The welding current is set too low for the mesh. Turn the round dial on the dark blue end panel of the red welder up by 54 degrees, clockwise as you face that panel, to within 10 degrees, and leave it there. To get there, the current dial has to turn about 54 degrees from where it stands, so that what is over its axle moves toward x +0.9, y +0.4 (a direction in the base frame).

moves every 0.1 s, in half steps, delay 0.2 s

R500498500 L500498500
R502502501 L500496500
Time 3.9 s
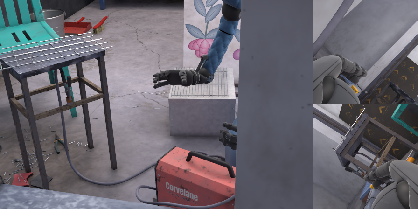C527 R499676646470483406405497531096t517487622i529606624m506607625r482607621e567620688 L548665528437496578575524562096t517513622i529394624m506393625r482393621e647624525

R502510501e492508504 Le507506498
R503520500e488516506 Le514514495
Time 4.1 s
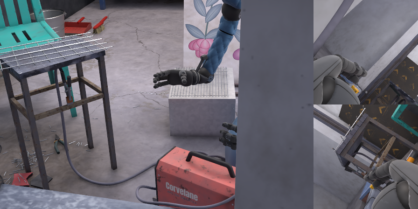C527 R499676646470483406405497531096t517487622i529606624m506607625r482607621e567620688 L548665528437496578575524562096t517513622i529394624m506393625r482393621e647624525

R500524500500500500500e488522506 Le516516495
R500522500e489522502 Le514514495
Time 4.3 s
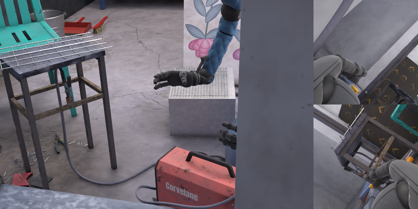C527 R500678646470484406405497531096t517487622i529606624m506607625r482607621e567621688 L548665528437496578575523562096t517513622i529394624m506393625r482393621e648625525

R500516500e489518502 L502498501e510512497
R500508500e492510501 L502498501e504508498
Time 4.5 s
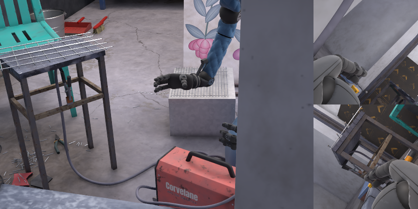C527 R500681646470484406405497531096t517487622i529606624m506607625r482607621e565623689 L548665528437496578575524562096t517513622i529394624m506393625r482393621e650627524

R500500500e494504501
hold
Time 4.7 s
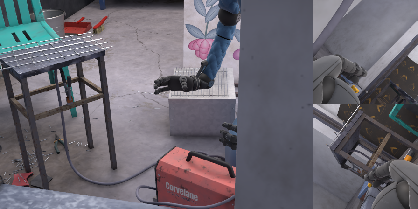C527 R500683646470484406405497531096t517487622i529606624m506607625r482607621e564625689 L548665528437496578575524562096t517513622i529394624m506393625r482393621e651628524

hold
hold
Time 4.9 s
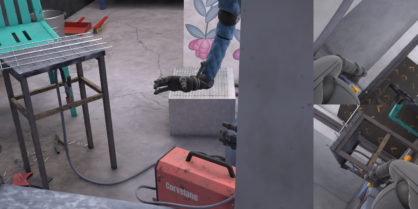C527 R499683646470483406405497531096t517487622i529606623m506607625r482607621e564626689 L548664528437496578575524562096t517513622i529394624m506393625r482393621e651628524

hold
R500498500m500498500
Rm500481499r501490501
Rm500456486r504458495
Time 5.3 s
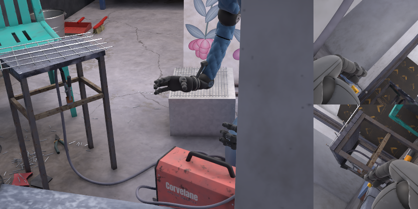C527 R500683646470484406405497531096t517487622i529606623m506607625r482607621e564626689 L548665528437496578575524562096t517513622i529394624m506393625r482393621e651628524

Ri500499500m500444464r505437468
Rm500457457r504447448
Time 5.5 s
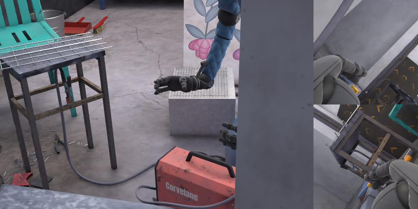C527 R499683646470484406405497531096t517487622i529606623m506596624r483601622e564626689 L548665528437496578575524562096t517513622i529394624m506393625r482393621e651628524

Rm500480468r501475453
hold
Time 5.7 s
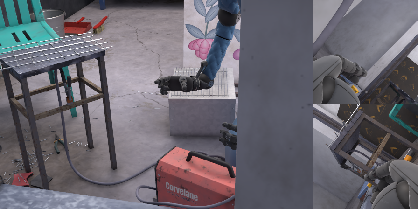C527 R499683646470484406405497531076t517487622i529605624m506554601r487552605e564626689 L548665528437496578575524562096t517513622i529394624m506393625r482393621e651628524

Rm500498494
Ri500499501m500500495r500500497
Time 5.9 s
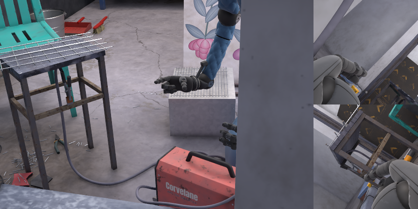C527 R499683646470484406405497531071t517487622i529605624m506544581r487540571e564626689 L548665528437496578575524562096t517513622i529394624m506393625r482393621e651628524

R499500492505498504500t500506502i499489502 L500496503
R495504476512494507500t500511502i498483502 L500496507
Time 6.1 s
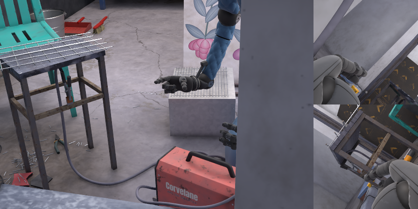C527 R499683646470484406405497531070t517487622i529605624m506543578r487540568e564626689 L548665528437496578575524562096t517513622i529394624m506393625r482393621e651628524

R488510459521490508500t500512501i499486500 L499494512
R484512448529486512500t500512500i499491499 L498492519
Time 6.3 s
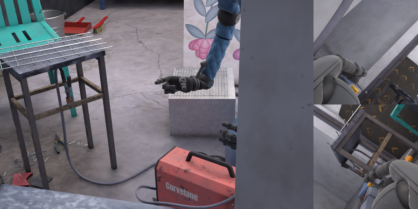C527 R499684644471486405405495530065t517490623i528599625m506544575r487540567e563626689 L548664529437496578575524562096t517513622i529394624m506393625r482393621e651628524

R483514442532484514500t500510500i499491500 L498490523
R483516442534484515500t500512500i499488500 L498490523
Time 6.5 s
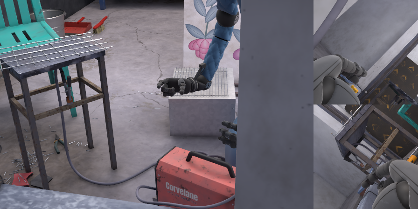C527 R498686639476493403404489525051t517499624i527588625m506544575r487540567e562626689 L547664530437496578575524562096t517513622i529394623m506393625r482393621e652628524

R483516440534486515500t500513500i500495500 L497490520
R484518441532486514500t500510500i500495500 L497492520
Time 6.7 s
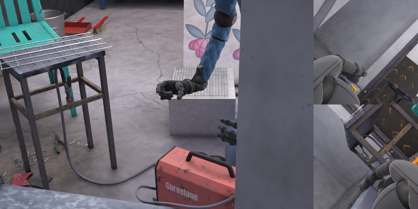C527 R496688633482504402403481517043t517504624i527584625m506544575r487540567e560627688 L547663533437496578575524562096t517513622i529394623m506393625r482393621e652628526

R481518441532484514500t500502500i500495500 L496490522
R483518442534484515500t501512499i499481497m500500498r500500498 L496490522
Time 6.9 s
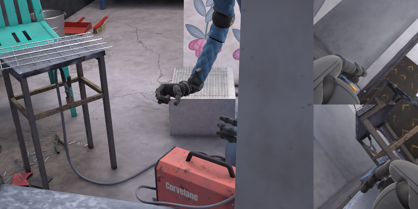C527 R495691626486515402404474509032t517513624i526579625m506544575r487540567e558627688 L546662535437496578575524562096t517513622i529394623m506393625r482393621e653628527

R484518441534484515500t500501500i500499500m500500501r500500501 L498492519
R484518441533486512500t500505499i500497499m500500501r500501500 L499494514
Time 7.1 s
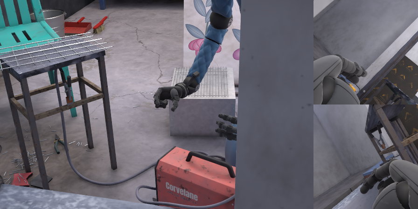C527 R493693620491526404405468500028t517515624i526575625m506544575r487540567e555628687 L546661537437496578575524562096t517513622i529394623m506393625r482393621e653628528

R481518441533486512500t499497500i501509501m500500501r500500501 L498494509
R484520441532484514500 L500496503
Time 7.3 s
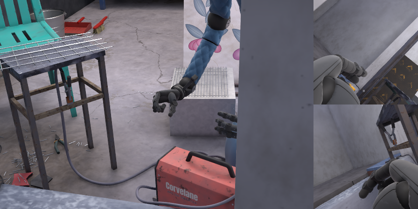C527 R491696613495538408408463490021t517519624i526569624m506544574r487540566e553629686 L546661539437496578575524562096t517513622i529394624m506393625r482393621e653628529

R486522442534484515500
R487522440534486515500
